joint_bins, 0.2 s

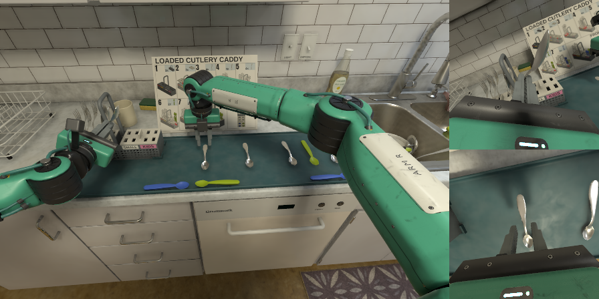R joints 90 3 -93 57 -89 87 53, 710 36 983, 0 0 -100, 2 -100 0, 26. L joints 80 70 -92 131 -8 -58 -117, 626 289 1118, 99 -7 -9, -11 -85 -52, 2. Torso joints 648. Base. Head -3 41. Camera 140 -2 1447, 75 -4 -66, -6 -100 0

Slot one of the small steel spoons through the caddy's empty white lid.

128 127 128 126 128 128 128 61 129 133 137 114 154 136 147 0 128 128 128 128 128 128
